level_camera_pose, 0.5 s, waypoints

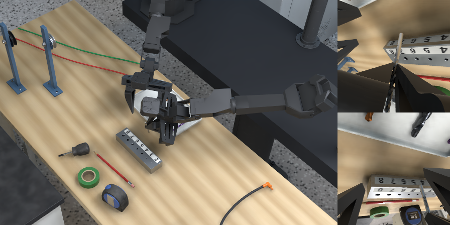R -34 1322 1096, -11 84 -52, 97 -4 -26, 66. L -20 1294 1019, -63 73 26, -5 30 -95, 3. Camera 1383, 3 77 64, 100 -3 0
R491830524489584448597496474066 L495823505437573526495530405003

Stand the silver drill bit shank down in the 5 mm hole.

R485831521497589454598493480066 L492824496427569504499505400000
